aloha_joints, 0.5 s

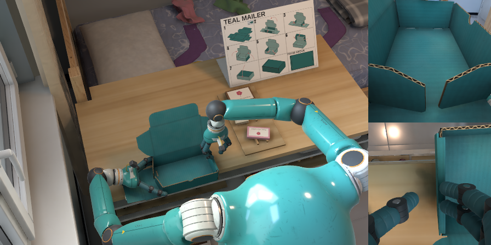R joints 89 21 -63 89 75 -99 -8, 430 61 887, 0 0 -100, -2 100 0, 23, tips 0 -21 145, 12 19 146, -12 19 146. L joints 30 53 -12 71 126 -91 -9, 429 278 830, -6 -95 -30, -100 6 0, 126, tips 0 81 142, 12 -80 143, -12 -77 145. Torso joints 455. Base. Camera -610 433 2374, 63 -15 -76, -28 -96 -3
[0.519, 0.917, -0.214, 1.231, 2.207, -1.580, -0.152, 1.00, 0.000, 0.081, 0.142, 0.012, -0.080, 0.143, -0.012, -0.077, 0.145, 1.558, 0.361, -1.096, 1.555, 1.307, -1.724, -0.142, 0.18, 0.000, -0.021, 0.145, 0.012, 0.019, 0.146, -0.012, 0.019, 0.146, 0.455, 0.000, 0.000, 0.000]

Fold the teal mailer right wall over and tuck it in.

[0.518, 0.917, -0.213, 1.232, 2.207, -1.580, -0.152, 1.00, 0.000, 0.079, 0.143, 0.012, -0.079, 0.144, -0.012, -0.076, 0.144, 1.563, 0.354, -1.099, 1.548, 1.309, -1.720, -0.140, 0.19, 0.000, -0.021, 0.145, 0.012, 0.021, 0.147, -0.012, 0.021, 0.147, 0.454, 0.000, 0.000, 0.000]
